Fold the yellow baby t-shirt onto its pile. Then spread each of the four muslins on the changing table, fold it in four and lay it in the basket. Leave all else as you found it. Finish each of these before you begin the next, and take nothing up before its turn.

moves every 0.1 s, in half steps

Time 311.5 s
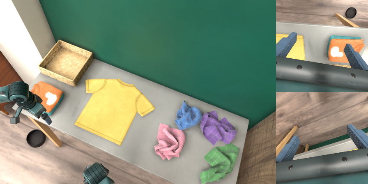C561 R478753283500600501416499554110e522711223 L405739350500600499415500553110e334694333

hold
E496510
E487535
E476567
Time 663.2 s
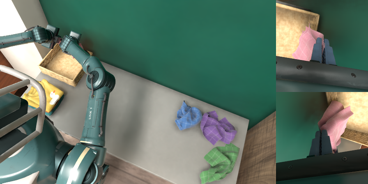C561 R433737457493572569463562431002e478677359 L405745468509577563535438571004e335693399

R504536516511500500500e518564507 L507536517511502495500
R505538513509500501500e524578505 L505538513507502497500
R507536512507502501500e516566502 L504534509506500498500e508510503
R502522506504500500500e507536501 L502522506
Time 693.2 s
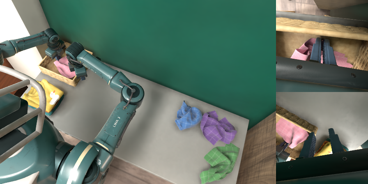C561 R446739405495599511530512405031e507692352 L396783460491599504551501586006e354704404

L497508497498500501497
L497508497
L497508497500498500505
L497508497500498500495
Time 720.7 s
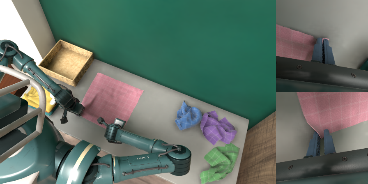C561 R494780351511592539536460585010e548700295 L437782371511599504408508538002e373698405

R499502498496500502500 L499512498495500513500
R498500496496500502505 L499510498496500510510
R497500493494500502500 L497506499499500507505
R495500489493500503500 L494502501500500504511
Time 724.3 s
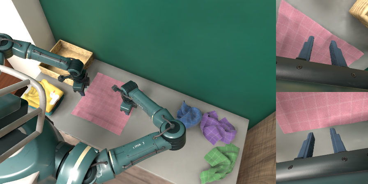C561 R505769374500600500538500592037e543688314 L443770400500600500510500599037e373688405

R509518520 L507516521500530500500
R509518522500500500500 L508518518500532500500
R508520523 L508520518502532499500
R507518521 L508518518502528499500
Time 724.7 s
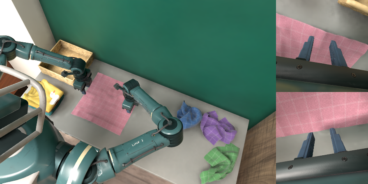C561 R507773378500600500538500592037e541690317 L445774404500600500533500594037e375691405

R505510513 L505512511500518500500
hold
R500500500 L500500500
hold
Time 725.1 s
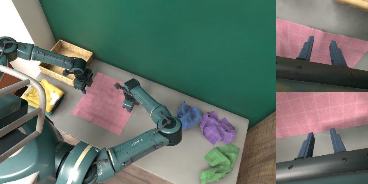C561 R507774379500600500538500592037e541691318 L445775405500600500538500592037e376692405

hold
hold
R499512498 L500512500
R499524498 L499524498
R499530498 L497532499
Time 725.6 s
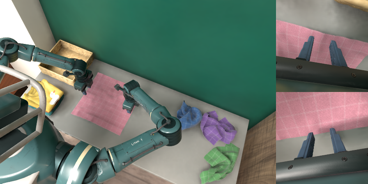C561 R507777379500600500538500592037e541692319 L445778405500600500538500592037e376694405

R497530499 L497532499
R497530497 L497530499
R499526498 L499528498
R499516498 L499518498
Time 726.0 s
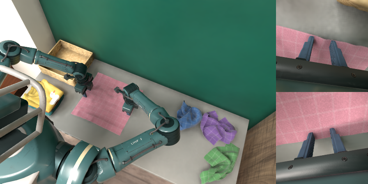C561 R507783379500600500538500592037e540695320 L445784405500600500538500592037e377698405

R500506500
hold
hold
R499506498498500501492 L499504498500500500492
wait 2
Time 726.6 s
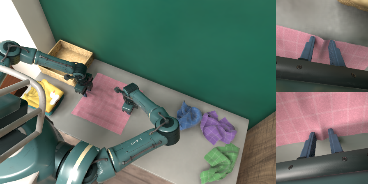C561 R507783379500600500538500592029e540695320 L444784404500600500538500592029e377698405

R501506497
R501506497500498500494 L499506503500500500493
hold
R501508497498500501500
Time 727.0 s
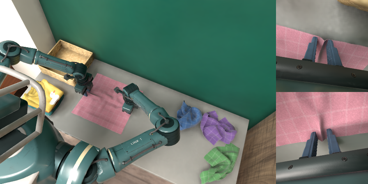C561 R507783379500600501538499593023e540695320 L444784404500600500538500592022e377698405

hold
R502508499498500501493 L500506500501500502494
hold
hold
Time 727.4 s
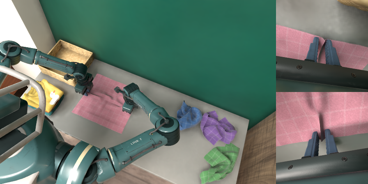C561 R507783379500600500538500593016e540696320 L444784404500600500538500593017e377698405

hold
R501508497499500498495 L500506500500500500494
hold
R501508497498500501500
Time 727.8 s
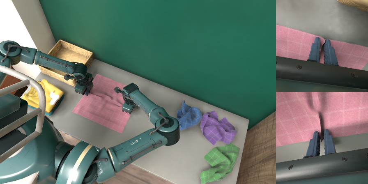C561 R507783379500600501538499593011e540695320 L445784404500600500538500593011e377698405

hold
R501508497498500501497 L498506501500500500497
hold
L498506501500500500503
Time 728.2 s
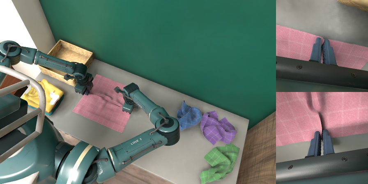C561 R507783379500600500538500593007e540696320 L445784404500600500538500593006e377698405

hold
R501508497500500500497 L500506500500500500497
hold
R501508497498500501505
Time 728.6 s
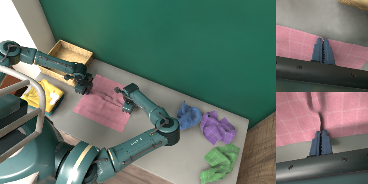C561 R507783379500600501538499593003e540696320 L445784405500600500538500593002e377698405

L497506499500500500505
R501508497497500499495 L497506499500500500495
hold
hold
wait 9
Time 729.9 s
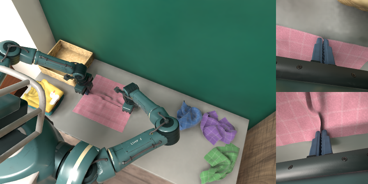C561 R507783379500600500538500593002e540696320 L444784404501600500538499593002e376698405

R499488498 L498486501e503484501
R499466498 L498464501
R501450502 L501450502
R501450502e503472492 L499448503
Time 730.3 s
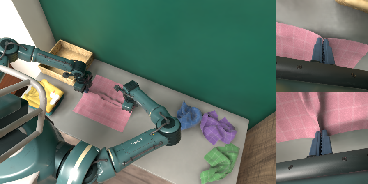C561 R507777379500600500538500593002e541693319 L444778405501600500538499593002e375694405

R500452504e503472492 L500450504
R500452504e503476492 L500452504
R501450506502500499500e504478490 L500452504
R501446508e500474496 L501446508503500501500
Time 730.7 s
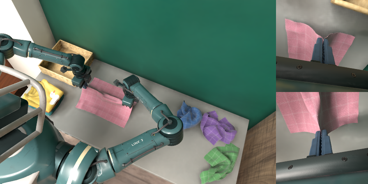C561 R507766380500600500538500593002e541687317 L444767406501600500538500593002e373688405

R503448512504500498500 L500446511504500500500
R503446516506500498500 L502446514506500498500
R504446520506500498500 L503446518507500497500
R505452522507500497500 L505452522507500497500
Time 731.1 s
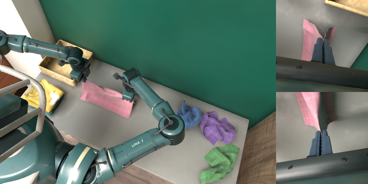C561 R507754383502600504538496593002e541682316 L445755409502600505538495593002e372682405

R506462524509500496500 L506462524507500497500
R506470525509500496500 L507470527509500496500
R510478533509500496500 L510478533511500495500
R512484538511500495500 L512484538511500495500e501488497
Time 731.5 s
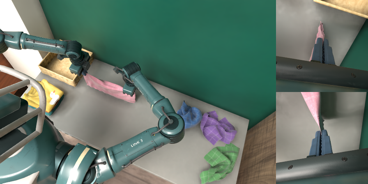C561 R509747389504599511537489592002e540680317 L446748415505599511537488592002e371679404

R516488548513500495500 L516488548513500495500e506490498
R519490555515500494500 L518490553515500494500e508496499
R522494562517500493500 L521494560515500494500e513500499
R521498560517500493500 L522496562515500494500
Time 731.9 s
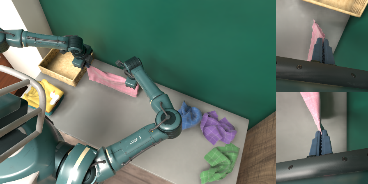C561 R513744401509597521537478590002e538680321 L450746426509597521537477590002e373677404

R515500539 L515498539511500495500
R505500513504500498500 L505498513
L500498500
hold
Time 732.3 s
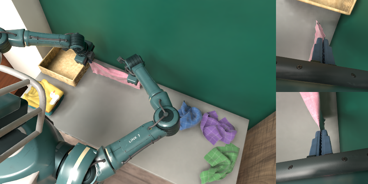C561 R515744406511596525536473589002e537680323 L452745431511596526536472589002e374678404

hold
hold
hold
hold
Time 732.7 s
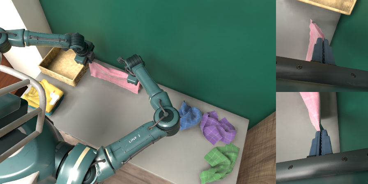C561 R515744405511596525536473589002e537680323 L452745431511596525536472589002e374678404

hold
hold
hold
hold
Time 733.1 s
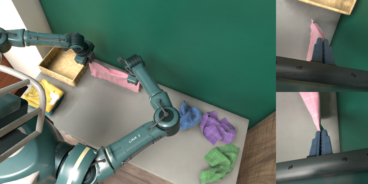C561 R515744405511596525536473589002e537680323 L452745431511596525536472589002e374678404

hold
hold
hold
hold
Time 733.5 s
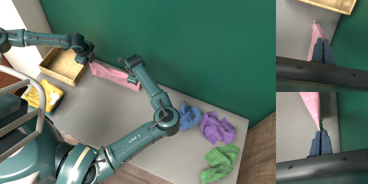C561 R515744405511596525536473589002e537680323 L452745431511596525536472589002e374678404

hold
hold
hold
hold
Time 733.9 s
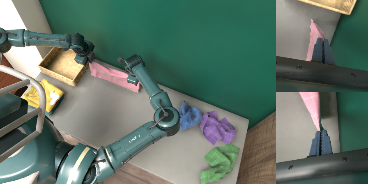C561 R515744405511596525536473589002e537680323 L452745431511596525536472589002e374678404

hold
hold
hold
hold
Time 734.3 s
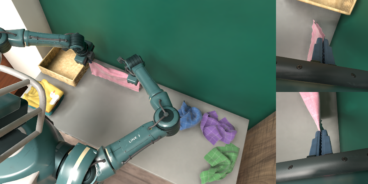C561 R515744405511596525536473589002e537680323 L452745431511596525536472589002e374678404

hold
hold
hold
hold
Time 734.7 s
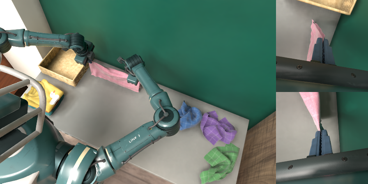C561 R515744405511596525536473589002e537680323 L452745431511596525536472589002e374678404

hold
hold
R495516487504500498500 L493516490502500499500
R490530476506500499500 L488532477506500498500
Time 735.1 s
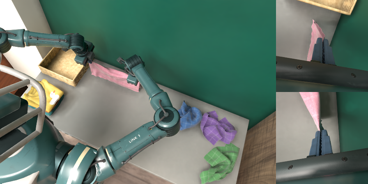C561 R514745405511596526536472589002e538680322 L451747430511596526536472589002e374678404

R489534468 L485534469
R487526464502500499500 L483528466502500499500
R483520459502500499500e510498478 L482522462
R481518456 L479518457
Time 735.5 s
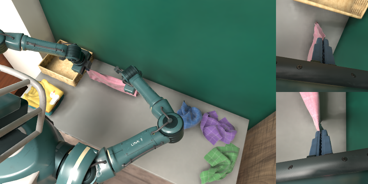C561 R511752397512595529536469588002e541682317 L448753423512595528536469588002e370680405

R480512454 L480514454e487492499
R479514450 L480514452
R481516450 L479516450503500501500
R481518450500500500500 L479518450
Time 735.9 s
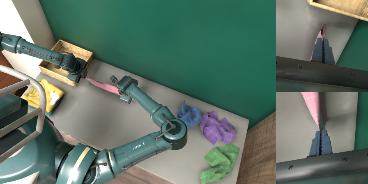C561 R507755386512595529536469588002e543683312 L444756413512595529536469588002e367679404

R480520448502500499500 L478520448502500499500
R478522448504500498500 L478522448
R479524450 L479526450502500499500
R480526454502500499500 L480528454504500498500
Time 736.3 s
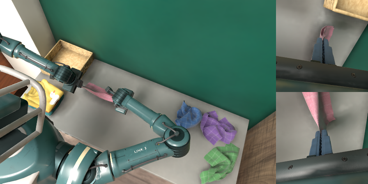C561 R503760375513594531536467587002e545685307 L439761401512594530536467587002e366681405

R481528456504500498500e505510487 L484528457504500498500e507510501
R482528458504500498500 L485528459504500498500e512510502
R483530459 L483530459504500498500
R484532463502500499500 L484532461
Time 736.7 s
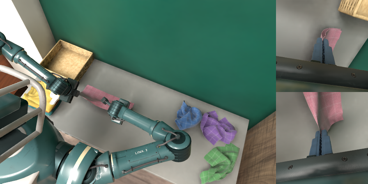C561 R499766366514594533536465587002e546688304 L435767392514593533535464586002e368684405

R485532465504500498500 L486534467502500499500
R486532467 L487534469502500499500
R488534471 L488534471
R488536472 L488536472
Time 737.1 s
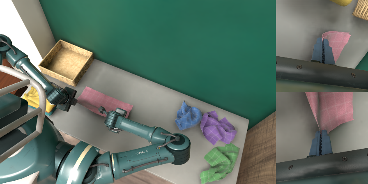C561 R496773359514593534535463586002e547693303 L432775385514593534535463586002e370690406

R489536474 L490536476
R491534478 L491534478
R495520487 L496520486
hold
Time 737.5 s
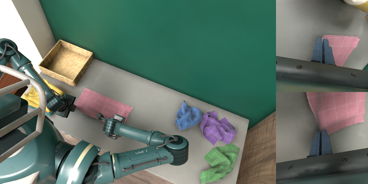C561 R494780355514593534535463586002e546698303 L431781381514593534535463586002e372696405

L500500500
hold
R500500500500500500510 L498500501500500500510
R500500500500500500507 L500500500500500500507
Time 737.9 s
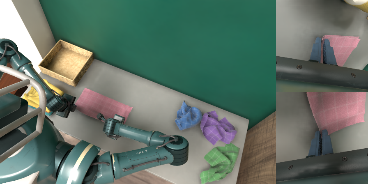C561 R494780354514593534535463586008e546698303 L430781381514593534535463586010e372696405

R500502500498500501510 L500502500498500501507
R499502498496500502500 L499502498496500502500
R498500496494500502500 L498500496494500502500
R496500491493500503500 L496500491493500503500
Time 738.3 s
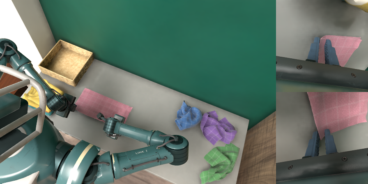C561 R494780354513594531536466587015e546698303 L430781380513594531536466587014e372696405

R493500483493500503500 L493500483493500503503e504496498
R490500476491500504500 L490500476491500504500e501492502
R489500470489500505504e501494497 L488500472489500505500
R491500473487500505500 L489500474487500505500
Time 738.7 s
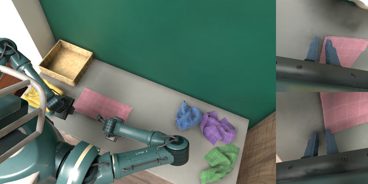C561 R492780348510597524537474589019e547697303 L428781375510597524537474589017e372695405

R493494483485500506507 L492496482485500506507
R497478493483500507500 L496478491483500507500
R499458498482500508505 L499456498482500508506
R501444502483500507500 L500444500482500508500
